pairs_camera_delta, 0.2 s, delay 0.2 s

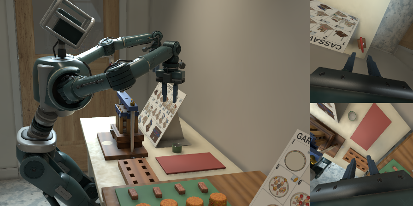R 61 -16 1461, -2 97 25, 92 12 -37, 32. L 5 -195 2133, -3 97 25, -39 -24 89, 34. Base. Camera 658, 3 -97 -26

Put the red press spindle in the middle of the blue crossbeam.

R: position x=+0 y=+0 z=+0 | L: position x=+16 y=+63 z=+40 rotation rx=+0.9 ry=-18.4 rz=-4.8 | base forward=+0 left=+0 turn_left=+0.0
